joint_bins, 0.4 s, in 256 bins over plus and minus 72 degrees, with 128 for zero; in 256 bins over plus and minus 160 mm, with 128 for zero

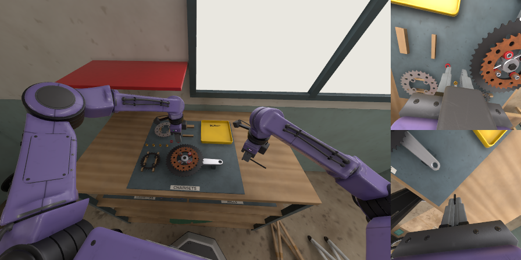R joints 79 40 108 108 -48 -129 -131, 470 -129 123, 0 0 -100, 89 -45 0, 4. L joints 123 31 41 91 -38 -74 -20, 552 202 73, 1 0 -100, -99 -17 -1, 24. Torso joints 731. Base. Head 13 46. Camera 130 18 599, 68 15 -72, 22 -98 0

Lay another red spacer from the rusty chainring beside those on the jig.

128 128 128 128 128 128 128 0 143 125 128 157 126 136 149 65 128 128 128 128 128 128
